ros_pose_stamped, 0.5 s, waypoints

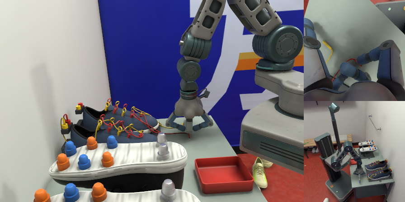R 395 106 2, 8 -9 -99, -67 73 -12, 84, tips 0 -126 136, 21 0 124, 0 -23 98, -21 0 125. Base. Camera -122 708 433, 72 -60 -34, -66 -75 -7
pose: {position: {x: 0.3949, y: 0.1058, z: 0.0023}, orientation: {x: -0.361, y: 0.931, z: -0.055, w: 0.021}}
gripper: {position: 0.0835}
thumb: {thumb_x: 0.0000, thumb_y: -0.1259, thumb_z: 0.1361}
index: {index_x: 0.0212, index_y: 0.0000, index_z: 0.1242}
middle: {middle_x: 0.0000, middle_y: -0.0234, middle_z: 0.0982}
ring: {ring_x: -0.0211, ring_y: 0.0000, ring_z: 0.1246}
base: {forward: 0.0000, left: 0.0000, turn_left: 0.000}

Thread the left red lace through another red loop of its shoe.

pose: {position: {x: 0.3946, y: 0.1050, z: -0.0130}, orientation: {x: -0.360, y: 0.931, z: -0.059, w: 0.023}}
gripper: {position: 0.0836}
thumb: {thumb_x: 0.0000, thumb_y: -0.1261, thumb_z: 0.1359}
index: {index_x: 0.0209, index_y: 0.0000, index_z: 0.1240}
middle: {middle_x: 0.0000, middle_y: -0.0231, middle_z: 0.0978}
ring: {ring_x: -0.0212, ring_y: 0.0000, ring_z: 0.1245}
